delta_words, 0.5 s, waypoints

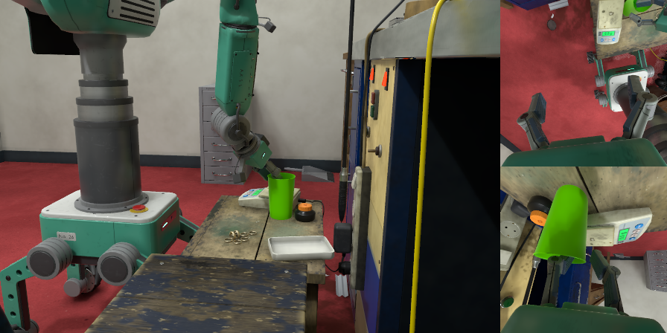R 58 297 1117, 47 71 52, -71 -4 70, 26. L -17 24 1345, 0 100 0, -16 0 -99, 116. Camera 779, 0 23 97, 100 0 0

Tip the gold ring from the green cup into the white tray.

R right 0 close 26 L down 1 tipaway 0
